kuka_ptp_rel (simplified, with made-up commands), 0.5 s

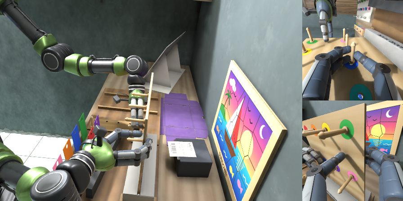R joints 41 20 87 94 -105 18, 636 -394 229, 91 41 0, 41 -91 0, 30, tips 0 -25 145, 12 23 146, -12 23 146. L joints -25 42 59 32 -86 -68, 641 -241 161, -6 -97 -25, 6 25 -97, 4, tips 0 11 146, 12 -10 147, -12 -10 146. Torso joints 585. Base. Camera 565 -845 614, 16 85 -50, 99 -13 9

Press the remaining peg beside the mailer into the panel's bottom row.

R: GRIP(29.6)
L: PTP_REL {A1 -0.34, A2 -1.48, A3 3.01, A4 -0.63, A5 -0.66, A6 1.27}
L: GRIP(0.0)
